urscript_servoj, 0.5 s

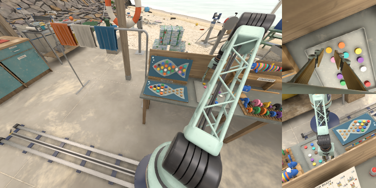R joints 63 61 64 1 56 8, 475 -887 66, 0 3 -100, -95 -32 0, 46. Torso joints 163. Base. Camera 50 173 772, 60 -32 -73, -46 -89 0
servoj([1.1079, 1.0730, 1.1204, 0.0097, 0.9727, 0.1317])
rq_move(188)
set_torso([0.163])
set_base([0.000, 0.000, 0.0000])

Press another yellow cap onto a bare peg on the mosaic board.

servoj([1.1053, 1.0742, 1.1380, 0.0027, 0.9314, 0.1379])
set_base([0.000, 0.000, 0.0001])
